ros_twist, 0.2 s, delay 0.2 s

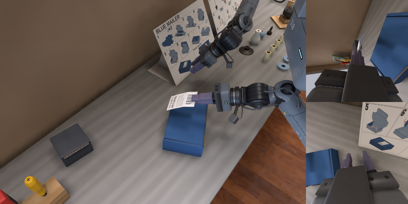R 342 -248 936, 59 0 -81, 0 -100 0, 36. L 312 4 999, 95 2 -31, -31 2 -95, 0. Base. Camera 321 584 1625, 16 -64 -75, -97 -24 -1

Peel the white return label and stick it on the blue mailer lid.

right_twist: {linear: {x: 0.000, y: 0.000, z: 0.000}, angular: {x: 0.00, y: 0.00, z: 0.00}}
right_gripper: {position: 0.036}
left_twist: {linear: {x: -0.019, y: -0.016, z: 0.001}, angular: {x: 0.00, y: 0.02, z: 0.06}}
left_gripper: {position: 0.000}
cmd_vel: {linear: {x: 0.000, y: 0.000}, angular: {z: 0.00}}
